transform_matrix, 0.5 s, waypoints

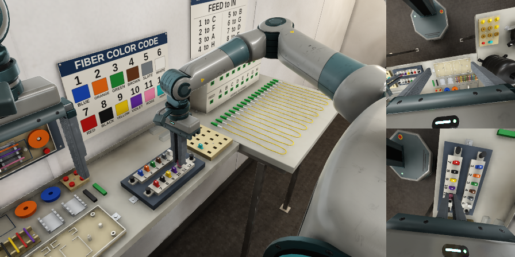R 554 -144 64, 0 0 -100, 100 3 0, 12. L 453 260 317, 0 0 -100, 0 100 0, 128. Base. Camera 98 319 627, 54 -63 -56, -76 -65 0
right matrix: -0.028 1.000 -0.001 0.554 1.000 0.028 0.000 -0.144 0.000 -0.001 -1.000 0.064; gripper: 0.012
left matrix: -1.000 -0.001 -0.001 0.453 -0.001 1.000 -0.001 0.260 0.001 -0.001 -1.000 0.317; gripper: 0.128
base: 0.000 0.000 0.000

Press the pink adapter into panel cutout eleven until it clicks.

right matrix: -0.028 1.000 -0.002 0.554 1.000 0.028 0.000 -0.144 0.000 -0.002 -1.000 0.038; gripper: 0.001
left matrix: -1.000 -0.001 0.000 0.453 -0.001 1.000 -0.001 0.260 0.000 -0.001 -1.000 0.316
